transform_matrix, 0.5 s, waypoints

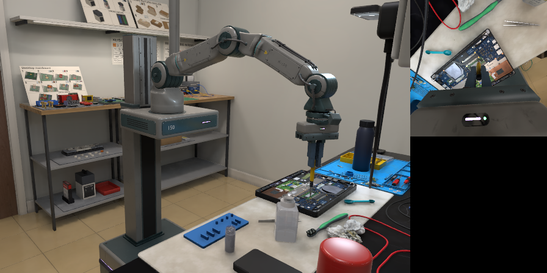R 753 5 132, 2 0 -100, -53 -85 -1, 10. Base. Camera 1150 -848 409, -69 69 -23, 70 71 2
matrix: 0.850 -0.527 0.018 0.753 -0.527 -0.850 0.004 0.005 0.013 -0.012 -1.000 0.132; gripper: 0.010
base: 0.000 0.000 0.000

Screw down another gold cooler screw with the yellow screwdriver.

matrix: 0.849 -0.527 0.017 0.753 -0.527 -0.850 0.003 0.005 0.013 -0.012 -1.000 0.128; gripper: 0.000
